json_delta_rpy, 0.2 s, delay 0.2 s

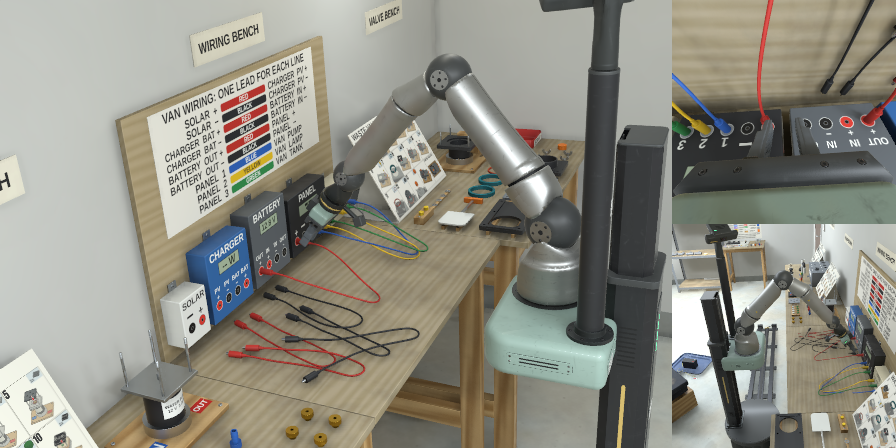R 673 -69 115, 58 0 -81, -1 100 0, 31. Base. Camera -273 1567 951, 43 -81 -39, -90 -44 -8

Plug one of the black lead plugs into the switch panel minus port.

{"arm": {"position": {"x": -10.6, "y": 31.7, "z": -0.4}, "rotation": {"roll": -0.1, "pitch": -0.3, "yaw": 1.3}}}
